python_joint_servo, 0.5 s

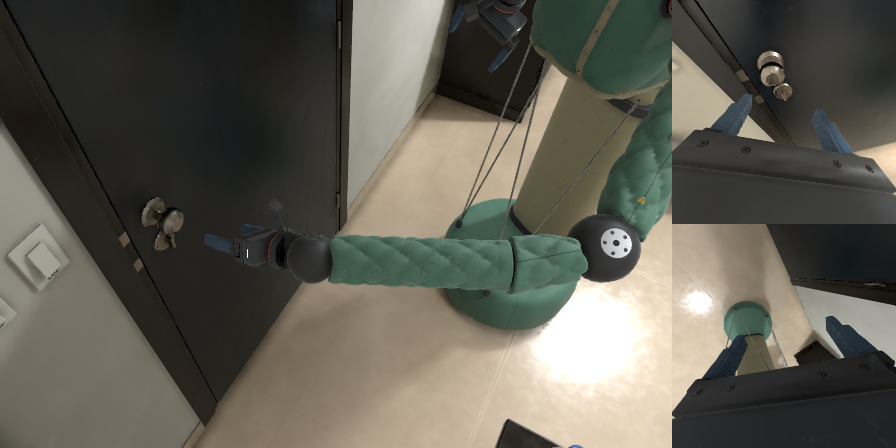R joints 144 13 -128 137 -59 62 -101, 452 -39 1268, 4 -32 -95, 23 -92 32, 110. L joints 65 25 -68 64 118 -33 89, 1068 13 1094, 44 -83 -35, -83 -22 -51, 85. Torso joints 845. Camera 1211 649 1979, -31 -50 -81, -85 52 0
right.servo_j([2.522, 0.226, -2.230, 2.389, -1.032, 1.085, -1.766])
right.gripper.move(0.110)
left.servo_j([1.143, 0.435, -1.191, 1.111, 2.052, -0.581, 1.558])
left.gripper.move(0.085)
torso.move(0.845)

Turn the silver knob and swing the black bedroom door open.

right.servo_j([2.521, 0.225, -2.228, 2.388, -1.031, 1.085, -1.766])
left.servo_j([1.102, 0.322, -1.144, 1.012, 2.062, -0.406, 1.624])
